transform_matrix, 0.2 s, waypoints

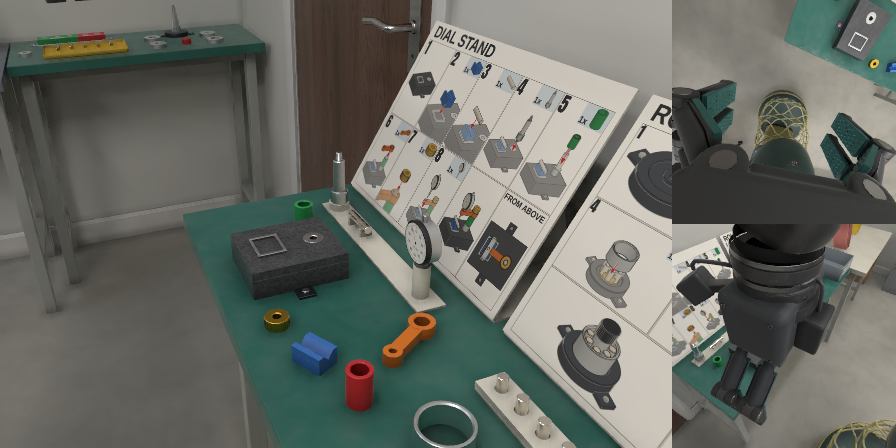R 519 141 344, 0 0 -100, 0 -100 0, 112. Camera 450 -730 460, 39 79 -48, 89 -45 -1
matrix: 1.000 0.000 0.001 0.519 0.000 -1.000 0.000 0.141 0.001 0.000 -1.000 0.344; gripper: 0.112

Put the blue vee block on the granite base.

gripper: 0.072
